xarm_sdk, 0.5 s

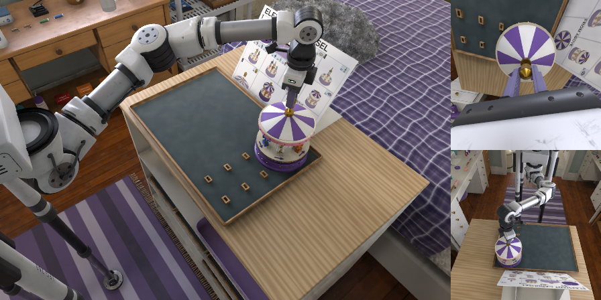R 866 -74 239, 0 0 -100, 82 57 0, 25. Base. Camera 364 -550 858, 32 53 -79, 86 -51 0
arm.set_servo_cartesian([865.7, -73.6, 238.6, -179.8, 0.2, 124.7])
arm.set_gripper_position(190)
base.move(0.0, 0.0, 0.0)

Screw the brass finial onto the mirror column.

arm.set_servo_cartesian([866.1, -74.4, 222.1, -179.8, 0.2, 124.7])
arm.set_gripper_position(0)
base.move(0.1, 0.2, 0.0)
